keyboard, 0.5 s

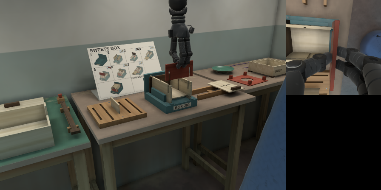R 158 246 1038, 3 100 -7, 45 -8 -89, 2, tips 0 -12 176, 15 12 177, -15 12 177. Base. Camera 467, -1 35 94, 100 4 0

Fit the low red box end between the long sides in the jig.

> f10 s1 e1 x2
